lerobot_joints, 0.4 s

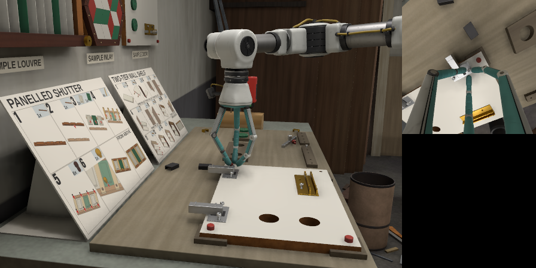R joints 82 65 -84 87 -94 87 19, 535 -380 64, 0 0 -100, -100 -5 0, 15, tips 0 -14 200, 12 7 199, -12 7 200. Torso joints 375. Base. Camera 890 503 360, -28 -93 -23, -96 29 1
{"j1.pos": 81.9, "j2.pos": 65.5, "j3.pos": -83.6, "j4.pos": 87.4, "j5.pos": -94.1, "j6.pos": 87.3, "j7.pos": 19.1, "grip.pos": 8, "thumb_x.pos": 0.0, "thumb_y.pos": -13.8, "thumb_z.pos": 199.5, "index_x.pos": 11.7, "index_y.pos": 6.8, "index_z.pos": 199.3, "middle_x.pos": -12.2, "middle_y.pos": 6.8, "middle_z.pos": 199.7, "t1.pos": 374.9, "forward.pos": 0.0, "left.pos": 0.0, "turn_left.pos": 0.0}

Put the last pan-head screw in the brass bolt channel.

{"j1.pos": 83.2, "j2.pos": 66.9, "j3.pos": -83.0, "j4.pos": 89.2, "j5.pos": -93.9, "j6.pos": 89.3, "j7.pos": 20.5, "grip.pos": 0, "thumb_x.pos": 0.0, "thumb_y.pos": -6.8, "thumb_z.pos": 197.5, "index_x.pos": 3.7, "index_y.pos": 1.8, "index_z.pos": 196.3, "middle_x.pos": -3.2, "middle_y.pos": 1.8, "middle_z.pos": 196.7, "t1.pos": 374.9, "forward.pos": 0.1, "left.pos": 0.0, "turn_left.pos": 0.0}
